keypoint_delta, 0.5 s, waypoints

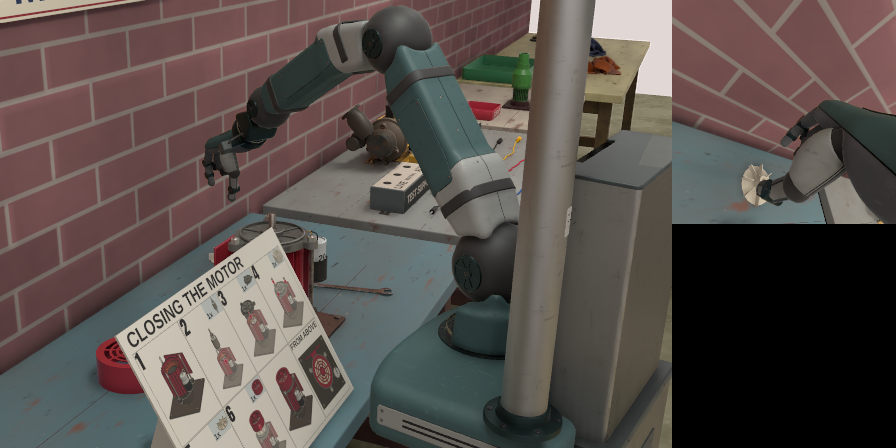R -209 520 1628, -8 98 18, -65 -18 74, 35, tips 15 12 124, 15 79 125, 6 44 74. Base. Camera 720, 1 34 94, 100 -2 0

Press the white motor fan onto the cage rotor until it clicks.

R493588587515495518533506492t500509500i500493500m500500499 B500500500
